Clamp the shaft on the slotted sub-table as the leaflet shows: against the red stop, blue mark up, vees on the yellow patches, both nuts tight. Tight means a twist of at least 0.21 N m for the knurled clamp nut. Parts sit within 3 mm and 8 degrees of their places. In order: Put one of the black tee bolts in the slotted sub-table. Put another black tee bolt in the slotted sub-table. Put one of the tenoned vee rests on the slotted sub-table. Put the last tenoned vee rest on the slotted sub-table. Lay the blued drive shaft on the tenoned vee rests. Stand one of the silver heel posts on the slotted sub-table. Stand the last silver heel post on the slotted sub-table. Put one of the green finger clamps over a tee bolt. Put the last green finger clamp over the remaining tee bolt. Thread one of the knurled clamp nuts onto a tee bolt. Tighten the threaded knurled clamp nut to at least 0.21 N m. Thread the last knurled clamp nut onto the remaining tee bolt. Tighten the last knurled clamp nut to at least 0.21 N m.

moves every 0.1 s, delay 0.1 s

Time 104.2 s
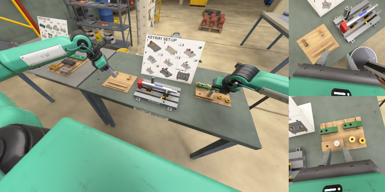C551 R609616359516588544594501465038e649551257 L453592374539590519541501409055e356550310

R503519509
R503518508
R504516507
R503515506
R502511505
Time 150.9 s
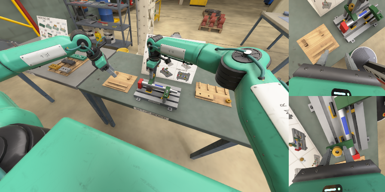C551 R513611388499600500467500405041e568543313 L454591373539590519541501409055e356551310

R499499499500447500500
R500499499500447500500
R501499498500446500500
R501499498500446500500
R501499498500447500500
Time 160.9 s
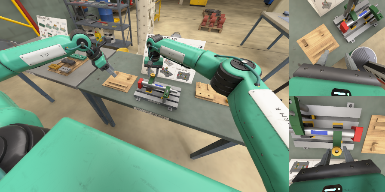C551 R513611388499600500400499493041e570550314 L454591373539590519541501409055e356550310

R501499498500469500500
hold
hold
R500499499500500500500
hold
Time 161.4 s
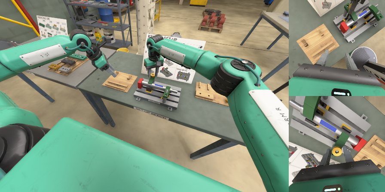C551 R513611388499600500406499466041e570551314 L454591373539590519541501409055e356550310

hold
R501499498500500500460
hold
hold
hold
R501499498500504500500
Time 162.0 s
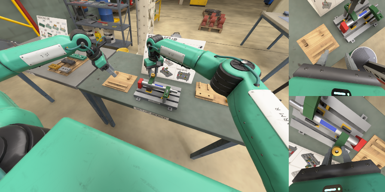C551 R513611388499600500406499466031e569551314 L454591373539590519541501409055e356550310

R501499498500523500500
R501499498500543500500
R501499498500552500500e494496501
R501499498501554500500
R500499498501554500500
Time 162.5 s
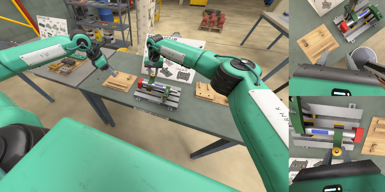C551 R513611388499600500402499520031e569549314 L454591373539590519541501409055e356550310

R501499499500553501500
R501499499500554501500
R500499499501554500500
R500499499501554500500
R500499499501553500500
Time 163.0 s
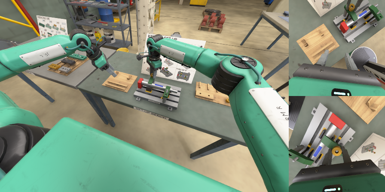C551 R513611388500600499467501594031e569548314 L454591373539590519541501409055e356550310

R501499499501554500500
R501499499501553500500
R501499499502554500500
R501499499502554500500
R501499499501554500500
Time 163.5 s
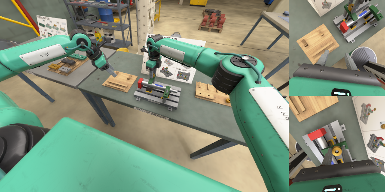C551 R513611388499600499564501577031e569547314 L454591374539590519541501409055e356550310

R501499499500553500500
R501499499501553500500
R501499499501553499500
R501499499500554500500
R501499499500554500500
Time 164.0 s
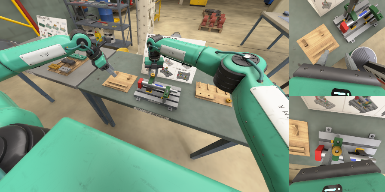C551 R513611388499600500597501475031e569546313 L454591373539590519541501409055e356550310

R501499499501554500500
R501499498501554500500
R501499498501553500500
R500499499500554500500
R500499499500554500500
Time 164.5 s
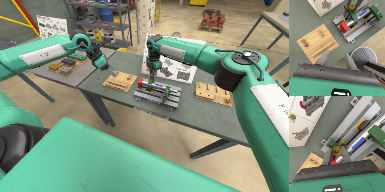C551 R513611388499600500529500404031e568544313 L454591373539590519541501409055e356550310

R501499499501554500500
R501499499501554501500
R501499499501550501500
R501499499501531500500
hold
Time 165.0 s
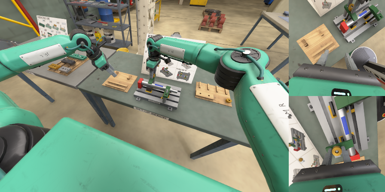C551 R513611388499600500438499421031e568542313 L454591373539590519541501409055e356550310

hold
hold
R501499499501500500510
hold
hold
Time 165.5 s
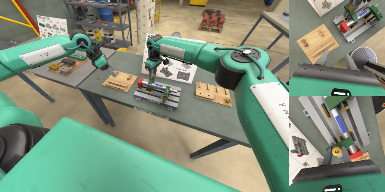C551 R513611388499600500435499424041e568542313 L454591373539590519541501409055e356550310

hold
R501499498500488500500
R501499498500466500500
R501499498500452499500
R500499498500447499500
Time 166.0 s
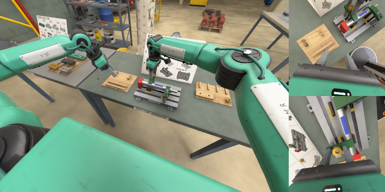C551 R513611388499600500455500411041e568542313 L454591373539590519541501409055e356550310

R500499498500446500500
R500499499500446500500
R501499499500446500500
R500499498500447500500
R501499498500446500500
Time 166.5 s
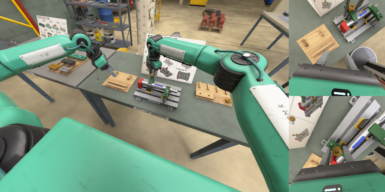C551 R513611388499600500553500415041e568545313 L454591373539590519541501409055e356550310

R501499498500446500500
R501499499500446500500
R500499499500447500500
R500499498500447500500
R500498498501446500500
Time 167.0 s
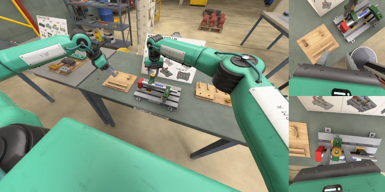C551 R513612388499600499599501512041e569547314 L454591373539590519541501409055e356550310

R501498498501446500500
R501499498500447500500
R501500498500446499500
R500499499500446499500
R500499499500447500500
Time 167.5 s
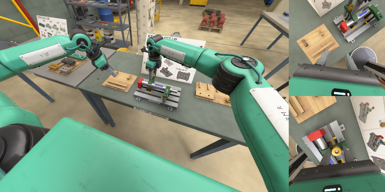C551 R513612388500600500540500592041e569548314 L454591373539590519541501409055e356550310

R501499498500447500500
R501499498500447500500
R501498499500446500500
R501499499500446500500
R501499498500447499500
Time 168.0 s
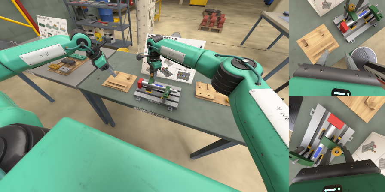C551 R513611388499600500442499582041e570550314 L454591373539590519541501409055e356550310

R500499498500447499500
R500499498499447500500
R501499498499446500500
R501499498500446500500
R501499499500459500500
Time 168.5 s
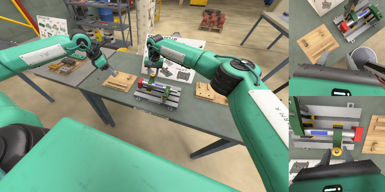C551 R513611388499600500400499493041e570551314 L454591373539590519541501409055e356550310

R501499499500480500500
hold
hold
R500499498501501500460
hold
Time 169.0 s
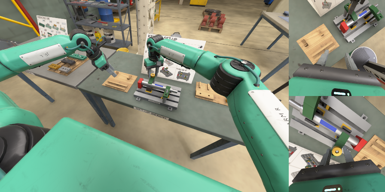C551 R513612388499600500406499466041e570551314 L454591373539590519541501409055e356550310

R501498499500500500500
hold
R501498498500504500500e497498500
R501498498501523500500e496495501
R501499498500543500500 Le501500501
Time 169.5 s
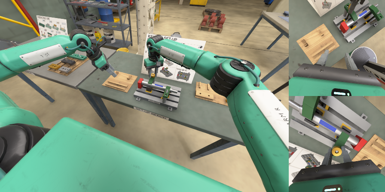C551 R513612388499600500405499469031e570551313 L454592373539590519541501409055e356550310

R500498498500552500500
R500499499500554500500
R501499499501553501500
R501498498501553501500
R501498499501554500500
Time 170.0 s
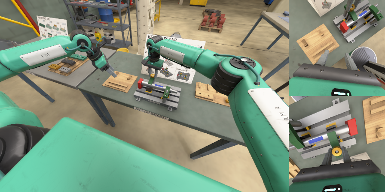C551 R513612388499600500424500566031e569549314 L454591373539590519541501409055e356550310

R500499499500554500500
R500499499501553500500
R500499498501553500500
R501499499501554501500
R501499499501554501500
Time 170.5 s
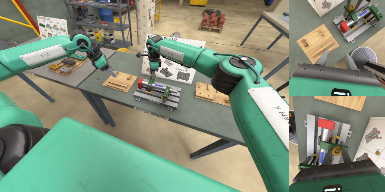C551 R513612388500600499517501599031e569548314 L454591373539590519541501409055e356550310

R501499499501554500500
R500499499501553500500
R501499499501554500500
R501499499501553500500
R501499499501554500500
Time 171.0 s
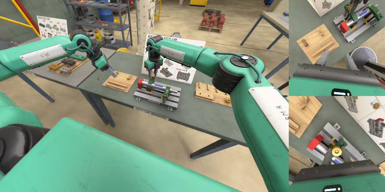C551 R513612388499600500593501536031e569547314 L454591373539590519541501409055e356550310

R501499499501554500500
R501499499500554500500
R501499498500554500500
R500499498500553500500
R500499498500553500500
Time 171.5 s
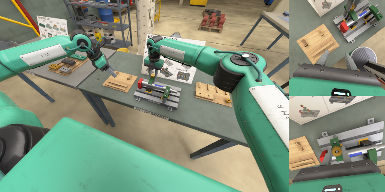C551 R513612388499600500584501446031e568545313 L454591373539590519541501409055e356550310

R500499499501553500500
R501499499501553500500
R501499499501554501500
R501499499501554501500
R501499499501553500500
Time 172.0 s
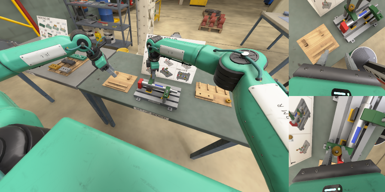C551 R513612388499600500488500401031e568543313 L454591373539590519541501409055e356550310

R501499499501550500500
R501499499501531500500
hold
hold
hold
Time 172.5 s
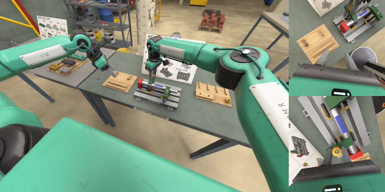C551 R513613388499600500435499424031e567542313 L454591373539590519541501409055e356550310

R501498499500500500510
hold
R501499499
hold
R501499498501488500500
